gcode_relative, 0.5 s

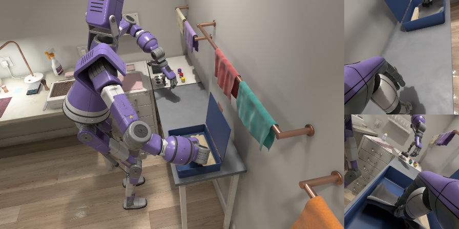R 390 -320 780, -5 30 -95, 1 96 30, 0, tips 16 38 126, 22 53 126, 4 52 126, -13 47 121. L 367 215 838, -10 9 -99, -66 73 14, 36, tips 15 -21 125, 21 -72 125, 4 -72 126, -13 -73 122. Base. Camera 232 -1137 1757, 8 75 -65, 99 -16 -6

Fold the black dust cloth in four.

T1 G91 G1 X0.5 Y-21.0 Z-5.1 A-4.2 B-0.2 C0.1 S0.0
